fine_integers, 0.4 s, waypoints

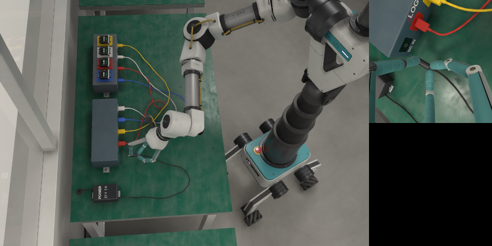R 700 -169 45, 41 -21 -89, -79 41 -46, 15, tips 0 -28 199, 6 2 199, -7 3 199. Base. Camera 941 398 1544, -28 -35 -89, -85 52 6
69954,-16855,4539,-14792,24209,-5879,1526,0,-2773,19854,636,183,19900,-723,278,19937,0,0,0

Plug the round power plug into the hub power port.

71532,-18136,3007,-14787,24139,-5957,1274,0,-1979,19658,-765,-427,19300,679,-426,19436,-5,6,0
